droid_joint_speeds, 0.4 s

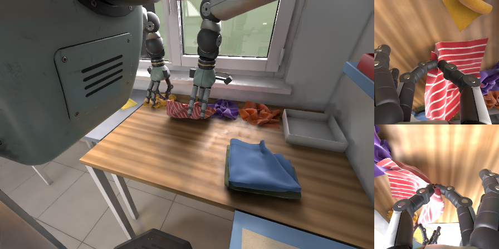R joints 92 33 -107 106 -69 -1 -18, 496 -120 156, 1 10 -100, -100 1 -1, 0, tips 0 -11 146, 23 77 145, 0 5 148, -23 89 140. L joints 95 16 -122 77 -58 16 -57, 586 93 119, -5 -9 -99, 86 -51 0, 0, tips 0 11 145, 23 -82 144, 0 -5 147, -23 -78 145. Torso joints 786. Base. Camera -86 -279 482, 76 30 -58, 33 -94 -5

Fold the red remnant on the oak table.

[-0.01, 0.00, 0.01, 0.00, -0.01, -0.01, 0.00, 1.00, 0.000, 0.000, 0.000, 0.000, 0.000, 0.000, 0.000, 0.000, 0.000, 0.000, 0.000, 0.000, 0.00, 0.00, -0.01, 0.01, 0.02, 0.00, 0.01, 1.00, 0.000, 0.000, 0.000, 0.000, 0.000, 0.000, 0.000, 0.000, 0.000, 0.000, 0.000, 0.000, 0.008, 0.000, 0.000, 0.000]
